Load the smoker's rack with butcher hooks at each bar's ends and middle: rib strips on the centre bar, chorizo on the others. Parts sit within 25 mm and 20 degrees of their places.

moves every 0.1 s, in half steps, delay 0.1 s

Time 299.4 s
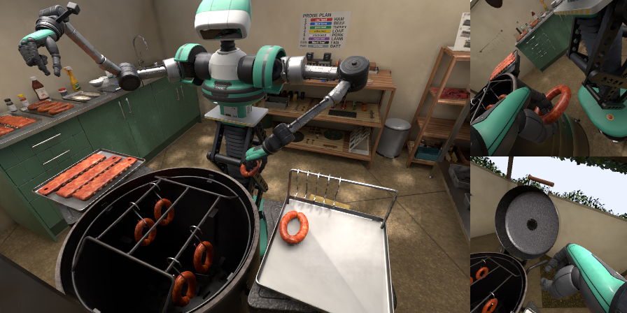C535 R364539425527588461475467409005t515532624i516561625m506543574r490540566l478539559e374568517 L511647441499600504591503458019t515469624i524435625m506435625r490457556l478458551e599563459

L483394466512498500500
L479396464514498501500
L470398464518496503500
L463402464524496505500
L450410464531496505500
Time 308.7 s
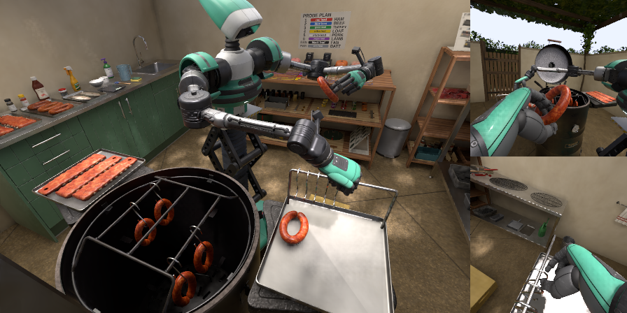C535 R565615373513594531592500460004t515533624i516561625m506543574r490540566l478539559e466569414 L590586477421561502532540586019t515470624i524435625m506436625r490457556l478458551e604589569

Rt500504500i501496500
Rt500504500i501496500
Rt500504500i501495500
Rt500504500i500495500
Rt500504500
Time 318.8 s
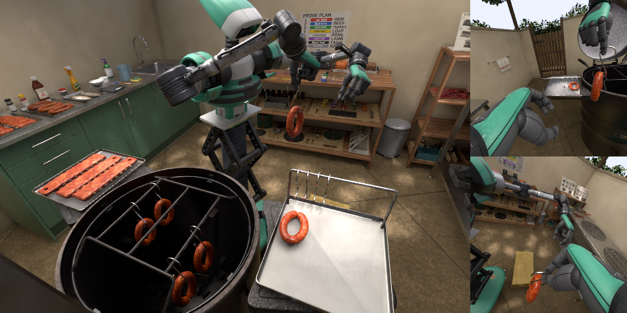C535 R543566439490598519588500548000t513541625i517550625m506544566r490542559l478541553e451552415 L600588467458588476489522597031t515476625i524430625m506430625r490460566l479461560e605577581

R409508414503584501500t503514495i502487495r500501498 L569488536521440460500
R404508414503582501500 L572496537521436465500
R396508415503580501500t503515495m500501499 L574504536521432472500
R385506421501578502500i499488495 L574512536519430477500
R377506430501574502500 L571518535519428485500
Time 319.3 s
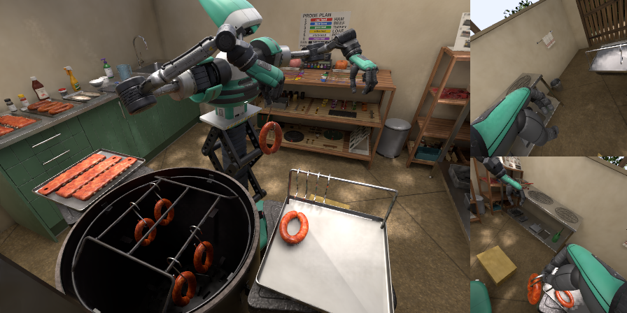C535 R519569416507597523597499475000t513542625i521548625m506545563r490543557l478542551e418560424 L620586476503598482445517582031t515476625i524430625m506430625r490460566l479461560e604570587

R373504439501568502500 L569524536517426490500
R368504447501562502500 L569530536515424494500
R366504455499560503500e441544571 L566532534512428497500e509500456
R364502461499560503500e454544568 L559532531512436500500
R365502462501558502500e462540566 L546526524511450498500
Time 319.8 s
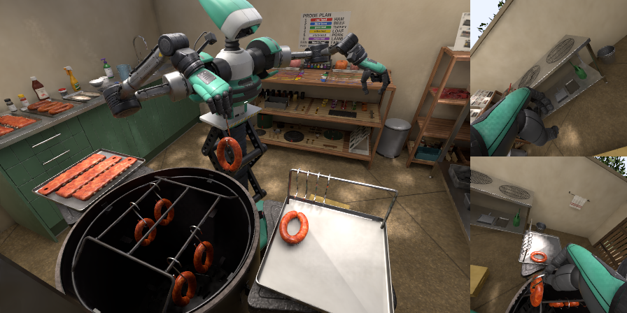C535 R486570401519597516565499424000t511542625i519548625m506545563r490543556l478542551e397571443 L638592486517599501407516534031t515476625i524430625m506430625r490460566l479461560e606570577

R363502463501558502500e468530565 L528518516507468500500
R362502464501560502500e473524562 L514512508505482501500
R362500464501562502500e480518553
R362500464501562502500e485512546
R364500465501560502500e489506537
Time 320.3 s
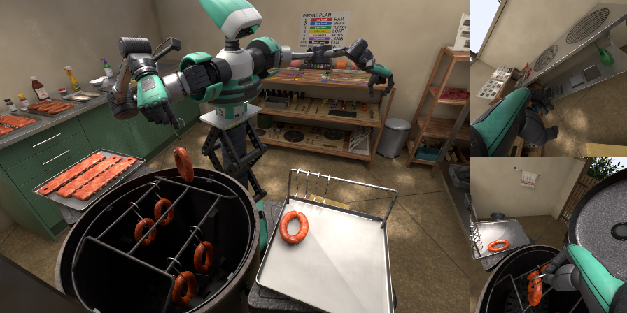C535 R451571391525597504515500401000t511542625i519548625m506545563r490543556l478542551e389579460 L645595490516598511401515508031t515476625i524430625m506430625r490460566l479461560e607570571

R364502465501560502500
R365502462501560502500 L500500500
R365500462499558503500
R368502463500556504500e497488506
R380504468501550502500
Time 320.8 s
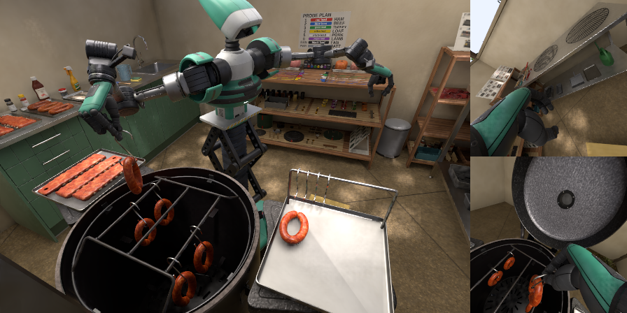C535 R415572381524597490462500408000t511542625i519548625m506545563r490543556l478542551e386579469 L645595490516598511401515509031t515476625i524430625m506430625r490460566l479461560e607570571

R398510471501542502500
R417524476501532502500
R441542481501524502500
R462568487499516503500
R482596492499508503500e498528533
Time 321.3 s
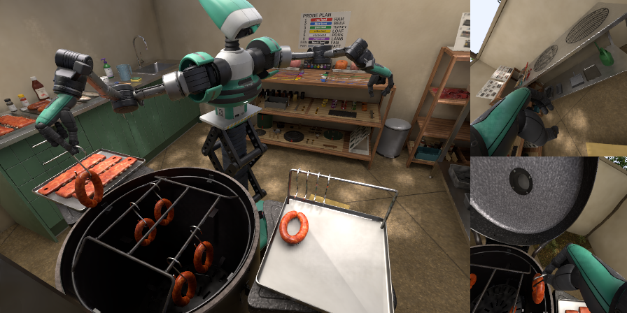C535 R390578374519597484432501427000t511542625i519548625m506545563r490543556l478542551e385577471 L645595490516598511401515509031t515476625i524430625m506430625r490460566l479461560e607570571

R494616497e501540538
R499626498
R500622500
R500608500
R498586492
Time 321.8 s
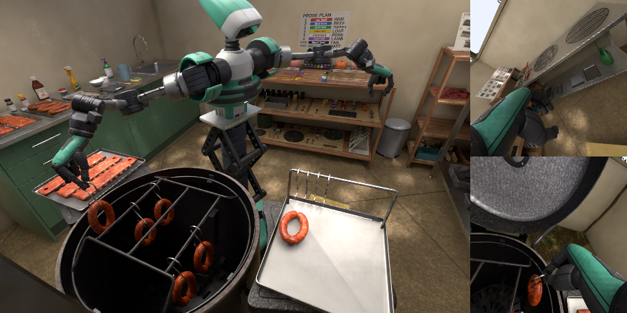C535 R387607373517597483430500429000t511543625i519548625m506545563r490543556l478542551e385585481 L645595490516598511401515509031t515476625i524430625m506430625r490460566l479461560e607570571

R491564477e506516490
R490544471
R489526474
R494512482
R496502493t506514496
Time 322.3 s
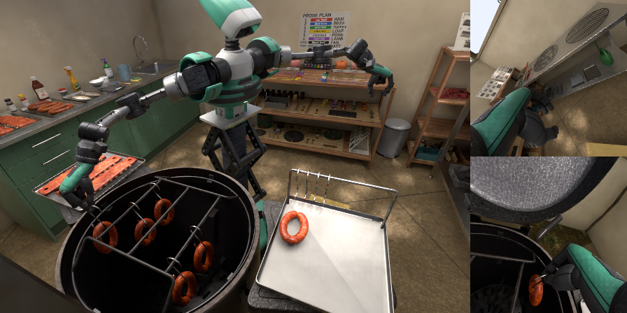C535 R385623368517597483430500429000t510543624i519548625m506545563r490543556l478542551e386588479 L645595490516598511401515509031t515476625i524430625m506430625r490460566l479461560e607570571

hold
hold
hold
hold
hold
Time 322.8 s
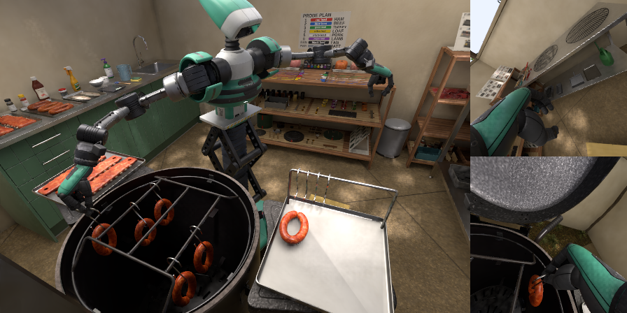C535 R385624367517597483430500429000t510543625i519548625m506545563r490543556l478542551e386588478 L645595490516598511401515509031t515476625i524430625m506430625r490460566l479461560e607570571

R502500499
hold
hold
hold
hold
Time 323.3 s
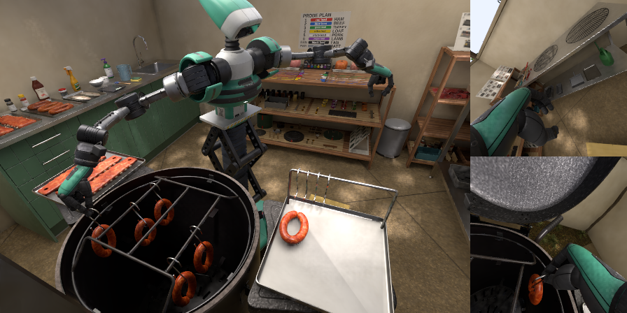C535 R385624367517597483430500429000t510543625i519548625m506545563r490543556l478542551e386588478 L645595490516598511401515509031t515476625i524430625m506430625r490460566l479461560e607570571

hold
R500498500500502500500
R502500499500504500500
R503502498500508500500
R505506497500512500500
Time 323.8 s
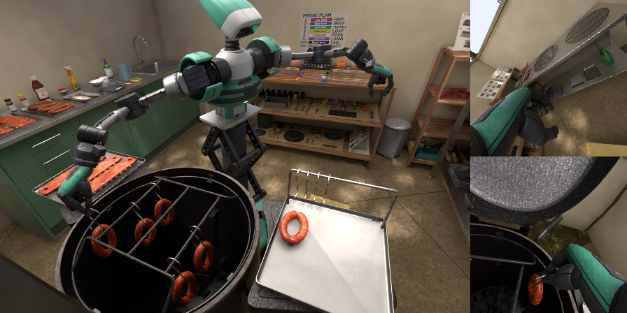C535 R385624366517597482428500430000t510543625i519548625m506545563r490543556l478542551e387588477 L645595490516598511401515509031t515476625i524430625m506430625r490460566l479461560e607570571

R505508497500516500500
R505510497500518500500
R507510496500520500500
R507510496502520499500
R507508496500518500500
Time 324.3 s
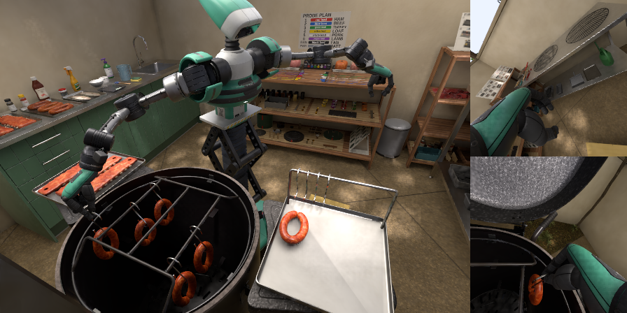C535 R386627366514597480419500441000t510543625i519548625m506545563r490543556l478542551e387588475 L645595490516598511401515509031t515476625i524430625m506430625r490460566l479461560e607570571

R507508496500516500500
R510506494500512500500
R516504491500510500500
R526504489
R533504485e506504478
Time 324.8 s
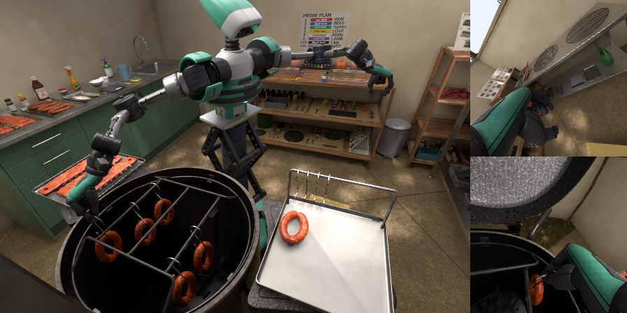C535 R389629364511597478412499452000t510543625i519548625m506545563r490543556l478542551e388588471 L645595490516598511401515509031t515476625i524430625m506430625r490460566l479461560e607570571

R528510488
R517520493502500499500
R507528496
R500534500
R495532503
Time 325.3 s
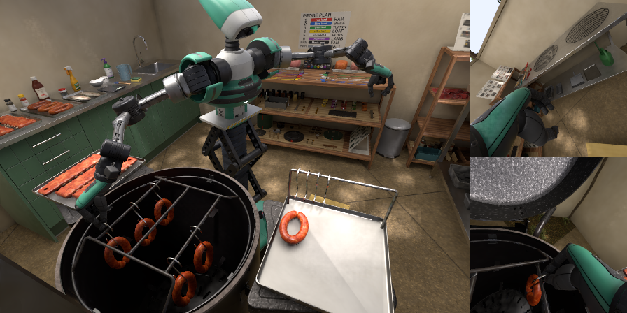C535 R394633361511597479412500453000t510543625i519548625m506545563r490543556l478542551e389588467 L645595490516598511401515509031t515476625i524430625m506430625r490460566l479461560e607570571

R491530505
R495520503
R497510502500498500500t505511497i500491496
R497504502500492500500t502504499i500498499
R497502502498484501500t500501500i500501501
